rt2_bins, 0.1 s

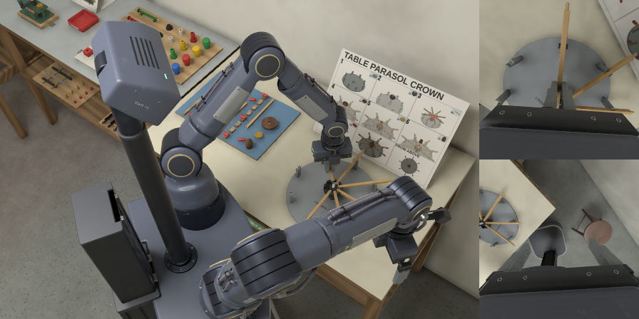R 404 -262 331, 0 0 -100, -15 -99 0, 110. L 487 156 76, 0 1 -100, 97 -24 0, 7. Base. Camera 3 -648 1364, 15 59 -80, 94 -34 -8

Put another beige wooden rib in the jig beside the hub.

0 128 128 128 128 128 128 0 128 129 126 128 128 128 255 128 128 128
